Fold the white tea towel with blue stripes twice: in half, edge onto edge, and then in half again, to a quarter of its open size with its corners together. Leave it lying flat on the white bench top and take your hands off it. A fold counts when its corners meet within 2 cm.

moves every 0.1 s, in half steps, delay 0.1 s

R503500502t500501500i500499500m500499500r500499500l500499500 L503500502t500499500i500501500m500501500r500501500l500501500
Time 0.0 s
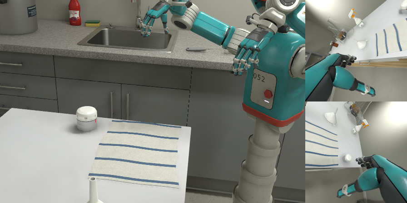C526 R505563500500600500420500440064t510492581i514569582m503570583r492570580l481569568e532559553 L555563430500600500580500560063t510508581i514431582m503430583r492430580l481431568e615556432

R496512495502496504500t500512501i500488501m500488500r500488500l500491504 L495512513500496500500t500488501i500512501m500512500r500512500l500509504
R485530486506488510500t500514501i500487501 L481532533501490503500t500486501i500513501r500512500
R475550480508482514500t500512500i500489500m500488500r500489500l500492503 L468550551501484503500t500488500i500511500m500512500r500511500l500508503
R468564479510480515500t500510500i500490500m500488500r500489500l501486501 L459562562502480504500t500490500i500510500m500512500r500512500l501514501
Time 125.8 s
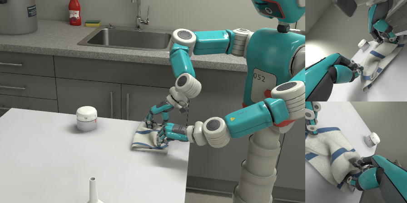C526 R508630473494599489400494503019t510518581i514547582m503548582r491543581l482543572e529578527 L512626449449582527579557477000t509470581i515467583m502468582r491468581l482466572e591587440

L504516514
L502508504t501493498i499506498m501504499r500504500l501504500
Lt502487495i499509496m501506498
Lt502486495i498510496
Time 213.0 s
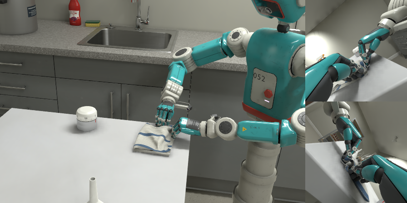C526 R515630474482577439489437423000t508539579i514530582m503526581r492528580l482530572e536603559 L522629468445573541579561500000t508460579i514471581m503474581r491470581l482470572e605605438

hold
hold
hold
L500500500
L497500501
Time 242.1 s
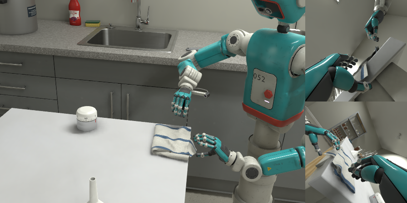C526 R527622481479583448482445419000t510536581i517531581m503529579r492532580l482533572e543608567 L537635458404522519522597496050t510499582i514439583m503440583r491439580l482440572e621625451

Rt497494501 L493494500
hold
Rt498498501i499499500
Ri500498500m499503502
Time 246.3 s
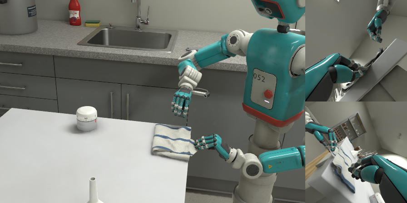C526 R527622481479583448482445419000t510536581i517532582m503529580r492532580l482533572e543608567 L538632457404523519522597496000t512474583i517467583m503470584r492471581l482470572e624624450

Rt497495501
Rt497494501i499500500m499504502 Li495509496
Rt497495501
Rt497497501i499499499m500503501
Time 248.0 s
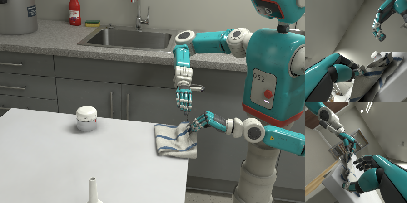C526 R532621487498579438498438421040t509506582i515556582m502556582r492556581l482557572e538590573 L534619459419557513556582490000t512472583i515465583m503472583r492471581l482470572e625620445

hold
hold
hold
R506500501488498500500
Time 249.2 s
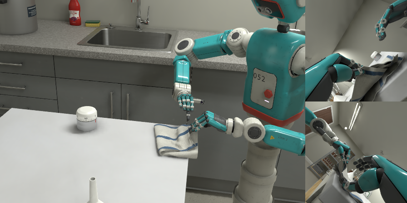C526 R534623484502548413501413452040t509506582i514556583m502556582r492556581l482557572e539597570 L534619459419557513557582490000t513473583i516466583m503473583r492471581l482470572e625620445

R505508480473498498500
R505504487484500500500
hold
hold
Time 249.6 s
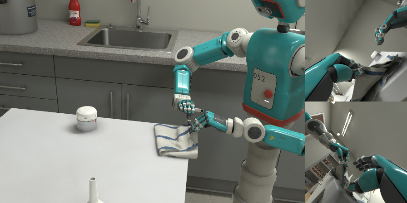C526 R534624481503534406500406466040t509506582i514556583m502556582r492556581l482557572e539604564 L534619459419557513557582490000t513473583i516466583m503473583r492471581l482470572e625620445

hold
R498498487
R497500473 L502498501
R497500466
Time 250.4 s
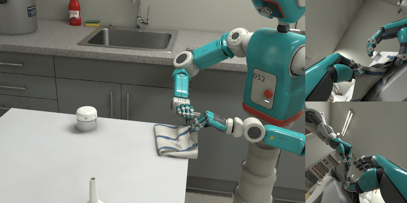C526 R532624472503534406501406466040t509506582i514556583m502556582r492556581l482557572e538607557 L534619459419557513556582490000t513473583i516466583m503473583r492471581l482470572e625620445

R489490496
R493492500
hold
R502498501
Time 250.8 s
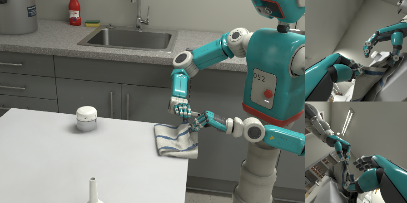C526 R530622471503534406500406466040t509506582i514556583m502556582r492556581l482557572e537606556 L534619459419557513556582490000t513473583i516466583m503473583r492471581l482470572e625620445

hold
Rt501503500i500496500m500495501r500495500l500495500
hold
R502498501t500503500i500495500m500495500r500495500l500495500
Rt500504500i500495500m500494500r500495500l500495500
R502500501i500494500m500494500r500495500l500495500
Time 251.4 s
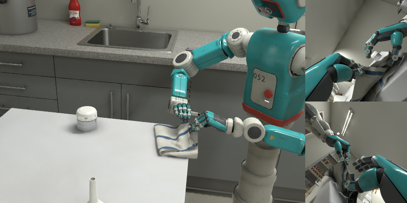C526 R530622471503534406500406466033t510508582i514552583m502551583r492551581l482552572e537606556 L534619459419557513556582490000t513473583i516466583m503473583r492471581l482470572e625620445

Rt500504500i500494500m500495500r500494500l500495500
Rt500505500i500494500m500494500r500494500l500495500
Rt500506500i500494500m500494500r500494500l500495500
Rt500506500i500494500m500494500r500494500l500494500
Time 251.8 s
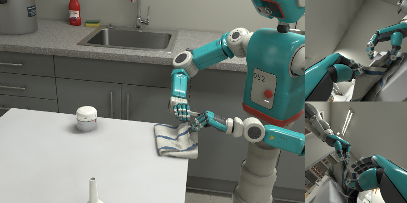C526 R530623471503534406500406466020t510514583i514544583m502543583r492543581l481545572e537606556 L534619459419557513556582490000t513473583i516466583m503473583r492471581l482470572e625620445

Rt500506500i500494500m500494500r500494500l500494500
Rt500506500i500493500m500494500r500494500l501494500
Rt500507499i500493499m500494499r500494500l501494500
Rt500507499i500493498m500494499r500494499l500494500
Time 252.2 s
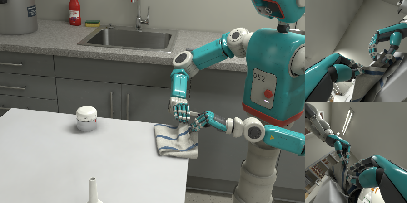C526 R530623471503534406500406466007t510520583i514537584m502536583r492537581l481538572e537606556 L534619459419557513556582490000t513473583i516466583m503473583r492471581l482470572e625620445

Rt500506500i500494498m500494500r500494499l500495500
Rt500505500r500495500l501496500
Rt500507500
Rt500508499m501497499
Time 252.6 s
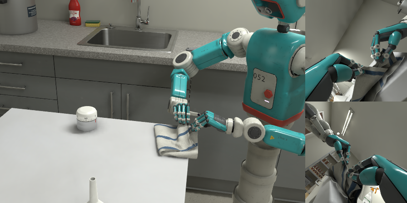C526 R530623471503534406500406466000t510525583i515531582m502531584r492530580l482532573e537606556 L534619459419557513556582490000t513473583i516466583m503473583r492471581l482470572e625620445

hold
Rt501510498i499499500m501496498
Rt501515495i499496498m501494497
Rt502520492i498493497m501493496
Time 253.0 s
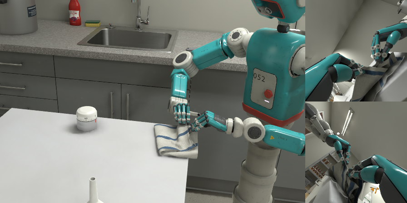C526 R530623471503534406500406466000t510528583i515533583m502531584r492528581l483530572e537606556 L534619459419557513556582490000t513473583i516466583m503473583r492471581l482470572e625620445

Rt502520492i498491496
R502498501
hold
R499500502
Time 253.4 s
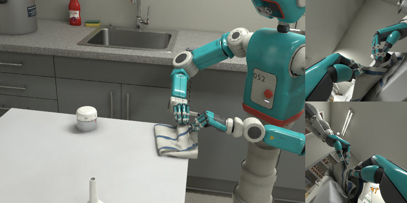C526 R530622471503534406500406466000t509529583i512533583m503530584r492528581l483530572e537606556 L534619459419557513556582490000t513473583i516466583m503473583r492471581l482470572e625620445

R497502501
R498504499
R498504499
R499502502
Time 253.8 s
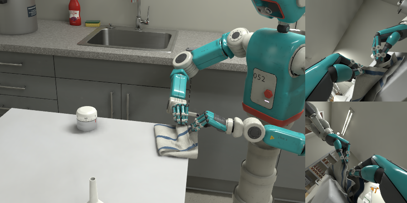C526 R529623471503534406500406466000t509529583i512533583m503530584r492528581l483530572e537607556 L534619459419557513556582490000t513473583i516466583m503473583r492471581l482470572e625620445

R499502502
hold
R502500501
R502500501
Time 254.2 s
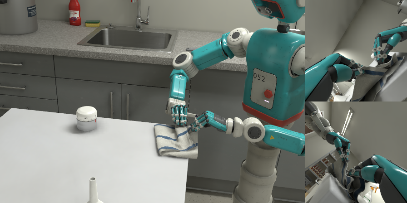C526 R528624471503534406500406466000t509529583i512533583m503530584r492528581l483530572e537607555 L534619459419557513556582490000t513473583i516466583m503473583r492471581l482470572e625620445

hold
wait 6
R511496502
R515496502
R516496505
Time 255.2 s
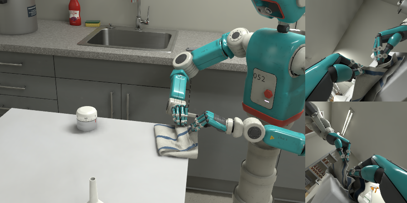C526 R529624471503534406500406466000t509529583i512533583m503530584r492528581l483530572e537607556 L534619459419557513556582490000t513473583i516466583m503473583r492471581l482470572e625620445

R514496504
hold
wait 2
Rt502515494i501493497m500496497r499503500l499502500
Rt501500499i502503500m499509500r498514502l496511502
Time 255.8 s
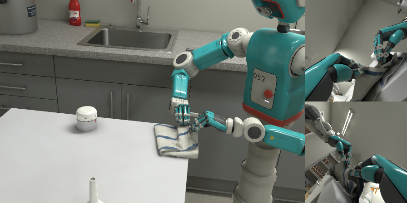C526 R531624472503534406500406466000t509529583i512533583m503530584r492528581l483530572e537607557 L534619459419557513556582490000t513473583i516466583m503473583r492471581l482470572e625620445

Rt500481500i501519501m499522500r498526502l497522501
Rt500475499i501523500m499528500r500523500l500523500
Rt500476499i501521498m499523498r501516498l502516498
Rt500488499m500510498r502508498l501509498
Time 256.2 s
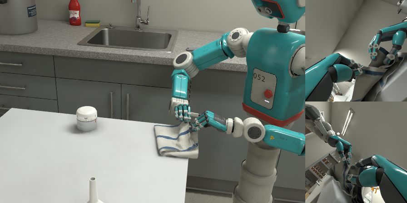C526 R531624472503534406500406466023t510515583i513547584m503549584r490551583l479550574e537607557 L534619459419557513556582490000t513473583i516466583m503473583r492471581l482470572e625620445

Rm500502499l502504499
Ri500501500l501504499
hold
hold
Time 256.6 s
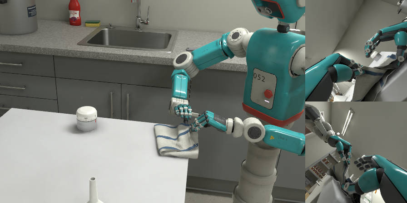C526 R531624472503534406500406466046t510503582i514559582m503559582r492558581l482559572e537607557 L534619459419557513556582490000t513473583i516466583m503473583r492471581l482470572e625620445

R509492505502500501500 L502498501500502500500
R519482511506500501500 L502500501501504503500
R518472513515502502500 L503500502502506504500
R508466510528504500500 L503500502502510504500
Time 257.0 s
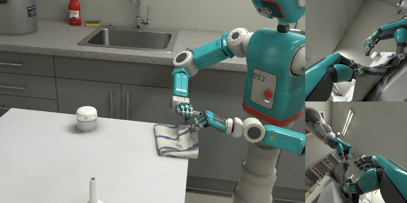C526 R533622473503536407501407464046t510503582i514558582m503559582r492559581l482560572e538606559 L534619459419557514556582490000t513473583i516466583m503473583r492471581l482470572e625619444

R500468507536506498500 L503498499500510504500
R496474507539506497500 L503498499500508504500
R496480507539506497500 L503500499501506503500
R494486506538508495500e498494503 L503500499501506503500
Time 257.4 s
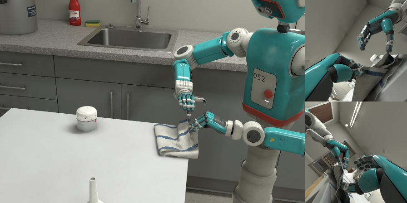C526 R532616475500557418498418443046t510503582i514558582m503559582r492559581l482560572e538602565 L534619459418554520553584487000t513473583i516466583m503473583r492471581l482470572e624615440

R494490503536512494500e491490495 L503498499501506503500
R491490499536514494500 L503498502501504503500
R491492499536516491500 L503498502502504501500
R496494500535516488500 L502500501502506501500
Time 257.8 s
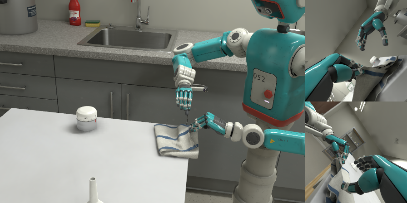C526 R530614476497577437490437423046t510503582i514558582m503559582r492559581l482560572e536599565 L534619459418553524551585485000t513473583i516466583m503473583r492471581l482470572e623613438

R500496500531518486500 L503500499501506503500
R501496498531518483500 L504498500501504503500
R501496498531520483500 L503498502501504503500
R501496498530520485500 L502500501501504503500
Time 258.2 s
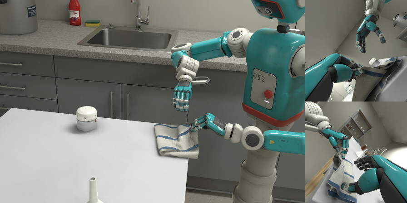C526 R529614476500590457474459413046t510503582i514558582m503559582r492559581l482560572e534598560 L534619459419551527549586484000t513473583i516466583m503473583r492471581l482470572e623611437

R501498498527522486500 L502498501501504503500
R501498498524526486500 L503498502501506503500
R503498499519532491500
R503500499514536496500 L502498501499504502500
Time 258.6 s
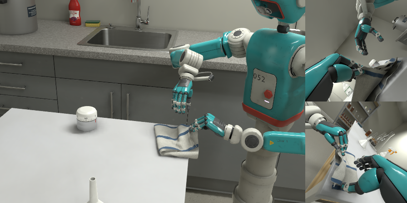C526 R529614476505597477453482414046t510503582i514558582m503559582r492559581l482560572e531597550 L534619459419550531546587483000t513473583i516466583m503473583r492471581l482470572e622609435

R504500500507538500500
R508502502503538502500 L503498502502502501500
R510504503501538503500 L503498502502502501500
R511506502496538502500
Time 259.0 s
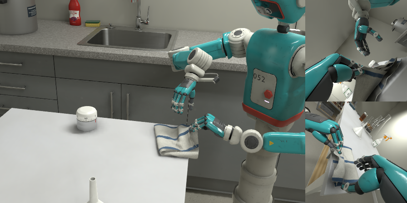C526 R529614476500598482433487427046t510503582i514558582m503559582r492559581l482560572e530598546 L534619459419549532546587482000t513473583i516466583m503473583r492471581l482470572e621609435

R511506502495538501500
R512506503495540501500
R512506503494538499500e503502472 L501500503499502502500
R513506501494534499500e498494476
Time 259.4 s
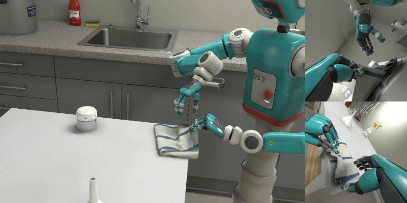C526 R531616476493598479413484453046t510503582i514558582m503559582r492559581l482560572e531600539 L534619459419549533545587482000t513473583i516466583m503473583r492471581l482470572e621608435

R509504501495524501500e497492482
L503498502
hold
R502500504
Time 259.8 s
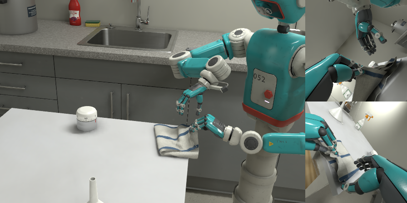C526 R533616475490597478408482466046t510503582i514558582m503559582r492559581l482560572e531599536 L534619459419548533545588482000t513473583i516466583m503473583r492471581l482470572e621608435

hold
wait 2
L501498503
R499500502 L500498504
hold
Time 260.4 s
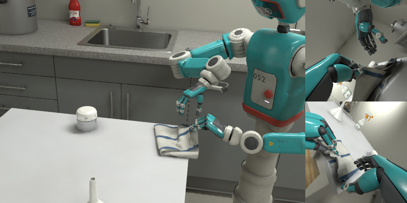C526 R533617476490597478408482466046t510503582i514558582m503559582r492559581l482560572e531599537 L534619459419548533545588482000t513473583i516466583m503473583r492471581l482470572e621608435

hold
hold
R502512501500506504500e500500496
R500526500499512509500e501500491
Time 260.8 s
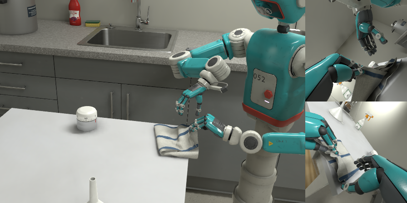C526 R532618476488597478407481467046t510503582i514558582m503559582r492559581l482560572e531599536 L534619459419548533545588482000t513473583i516466583m503473583r492471581l482470572e621608435

R498534496498512511500e502498489
R494536494498510511500e501496487
R492532493500510512500e497486482
R492526493499508509500e496480479
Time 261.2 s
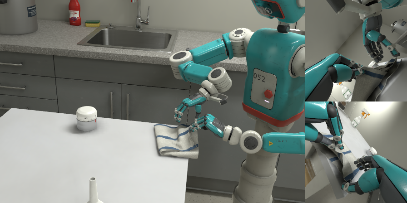C526 R531625474479595479407474475046t510503582i514558582m503559582r492559581l482560572e531598534 L534619459419548533545588482000t513473583i516466583m503473583r492471581l482470572e621608435

R498514496499504506500e496484486
hold
hold
R501498503
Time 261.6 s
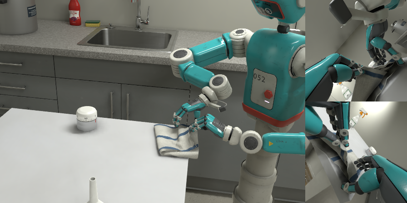C526 R530627473476595478407471477046t510503582i514558582m503559582r492559581l482560572e531596532 L534619459419548533545588482000t513473583i516466583m503473583r492471581l482470572e621608435

R501498503501500498500t500505500i500494500m500495500r500496500l500496500
R500500500503498495500l500495500
R500502496504498489500t500505500i500494500m500495500r500495500l500495500
R500500496504498486500t500504500i500495500m500495500r500495500l500495500e496482495
R499500497504498486500t500504500i500495500m500495500r500495500l500494500
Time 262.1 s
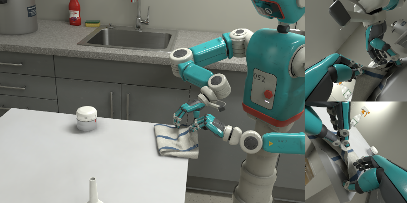C526 R530628473482596481406477476035t510508582i514552583m503553582r492554581l482554572e530594532 L534619459419548533545588482000t513473583i516466583m503473583r492471581l482470572e621608435

R498500499504498489500t500504500i500496500m500495500r500495500l500495500
R499500502504498489500t500504500i500495500m500496500r500495500l500495500
R501500503502498492500t500504500i500496500m500496500r500494500l500495500
R501502503t500504500i500496500m500496500r500494500l500495500
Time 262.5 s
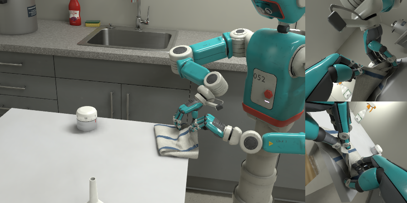C526 R530628472489598483405485474025t510512582i514547583m503548582r492548581l482548572e530593532 L534619459419548533545588482000t513473583i516466583m503473583r492471581l482470572e621608435

Rt500505500i500496500m500496500r500494500l500495500
R499500502t500505500i500496500m500496500r500494500l500495500
Rt500505500i500496500m500496500r500494500l500495500
R501500503t500505500i500495500m500496500r500494500l500495500
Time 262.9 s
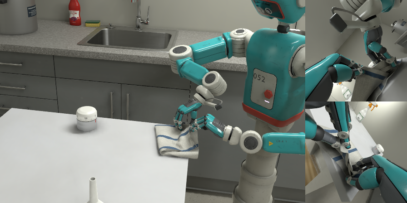C526 R529628472491598483405487473014t510518582i514541583m503542582r492540581l482541572e530593532 L534619459419548533545588482000t513473583i516466583m503473583r492471581l482470572e621608435

Rt500505500i500495500m500496500r500494499l500495500
Rt500505500i500495500m500496500r500494499l500495500
Rt500505500i500495500m500496501r500494500l500495500
R502500501t500506500i500495499m500496500r500495500l501495500
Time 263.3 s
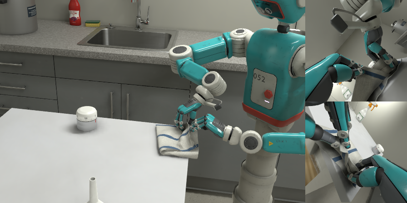C526 R529628472491598483405487473003t510524582i514536583m503537582r492532580l481535572e530593533 L534619459419548533545588482000t513473583i516466583m503473583r492471581l482470572e621608435

Rt500506500i500494498m500495500
Rt500508499i500494498m500494500
Rm500494499
Rt500505498m500494498
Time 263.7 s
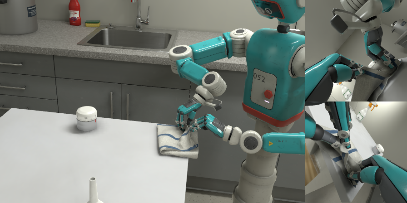C526 R529628472491598483405487473000t510524584i515534583m502534584r492529580l482530572e530593532 L534619459419548533545588482000t513473583i516466583m503473583r492471581l482470572e621608435

Rt500514496i499496498m501496497
R501498503t501520493i498493497m501495497
R496486502t502525491i498491496m501494497 L505502503500498500500
R492472502499500497500 L505506503502496501500
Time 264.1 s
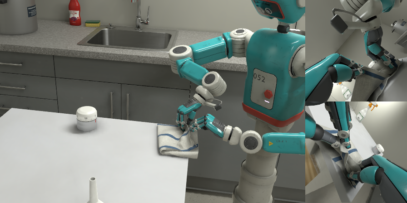C526 R529628472491598483405487473000t510525584i514535583m502533584r492528580l482530572e530593533 L534619459419548533545588482000t513473583i516466583m503473583r492471581l482470572e621608435

R485466502 L505510503502494501500
R480464502499500497500 L504510505501494503500
R478466501 L506510506501494505500
R476466502500502496500 L507512504501492505500
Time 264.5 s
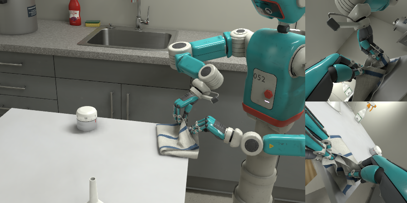C526 R525621472493598483404488473000t510527583i513536583m501533584r492528580l482530572e528588534 L535622460417547530544588484000t513473583i516466583m503473583r492471581l482470572e622612437

R473468503501504494500 L507514504501492505500
R471472502501504494500 L504514505501492505500
R469476501503504495500 L505514503501492505500
R473480503503504495500 L505512503501494505500
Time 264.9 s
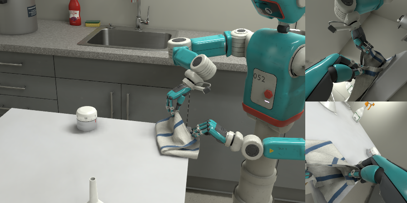C526 R520616472496599484403492475000t510527583i513536583m501533584r492528580l482530572e528586535 L535624460414543527542590488000t513473583i516466583m503473583r492471581l482470572e624616440

R485488502 L503508502
L503502502501498503500
hold
R502498501 L502498504500500500500
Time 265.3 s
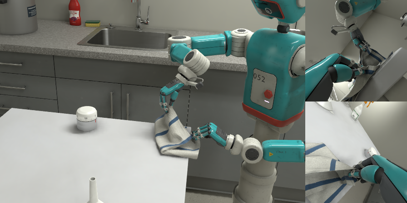C526 R516613472498599485403495477000t510527583i513536583m501533584r492528580l482530572e528584535 L536626460412541524539591490000t513473583i516466583m503473583r492471581l482470572e624618442

hold
hold
R487494502500504500500
R472488504501506498500
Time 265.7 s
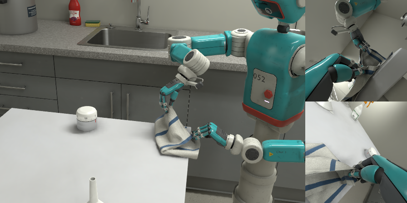C526 R516613472498599485403495477000t510527583i513536583m501533584r492528580l482530572e528584535 L536626460412541524539591490000t513473583i516466583m503473583r492471581l482470572e624618442

R462488505499508497500 L502500504
R457492505499508497500 L502502504
R457498505501508498500 L502502504
R457502505500510500500 L502502504
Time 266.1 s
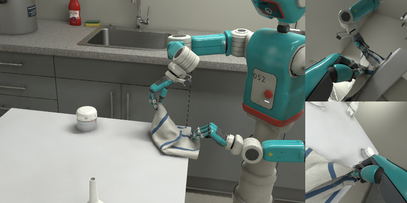C526 R506611473499599486401497483000t510527583i513536583m501533584r492528580l482530572e528583535 L536627460412541524539591490000t513473583i516466583m503473583r492471581l482470572e624618443

R461512507500510500500
R464522509501510498500 L502502504
R467528508501508498500
R470530508498508499500 L502502504
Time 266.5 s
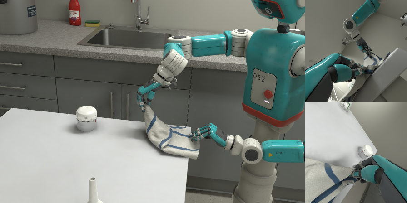C526 R497615474499599486400498490000t510527583i513536583m501533584r492528580l482530572e528584534 L536627461412541524539591490000t513473583i516466583m503473583r492471581l482470572e624618443

R472532509498508499500
R476532509501508498500 L502500504
R481532509501508498500 L502500504
R486530508 L501500503
